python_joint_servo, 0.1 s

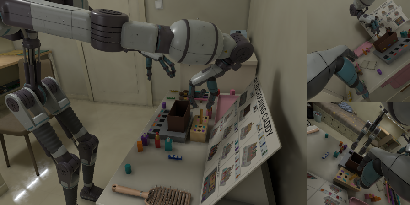R joints 94 0 -90 29 102 -110 -149, 784 -19 137, 0 0 -100, -100 0 0, 18, tips 21 31 153, 23 84 155, 9 55 93. L joints 21 64 -29 137 17 -58 53, 531 247 156, 22 -4 -97, -96 18 -22, 119, tips 22 14 152, 30 -130 154, 6 -130 154. Torso joints 517. Base. Camera 864 -794 528, -31 84 -44, 95 31 -7
right.servo_j([1.641, 0.008, -1.573, 0.511, 1.781, -1.926, -2.598])
right.gripper.move(0.018)
right.move_thumb(0.021, 0.031, 0.153)
right.move_index(0.023, 0.084, 0.155)
right.move_middle(0.009, 0.055, 0.093)
left.servo_j([0.364, 1.116, -0.506, 2.387, 0.289, -1.020, 0.923])
left.gripper.move(0.119)
left.move_thumb(0.022, 0.014, 0.152)
left.move_index(0.030, -0.130, 0.154)
left.move_middle(0.006, -0.130, 0.154)
torso.move(0.517)
base.move(0.000, 0.000, 0.000)

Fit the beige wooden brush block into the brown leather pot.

right.servo_j([1.623, -0.012, -1.575, 0.469, 1.762, -1.911, -2.625])
right.gripper.move(0.017)
right.move_index(0.022, 0.085, 0.155)
left.servo_j([0.363, 1.117, -0.505, 2.387, 0.289, -1.019, 0.924])
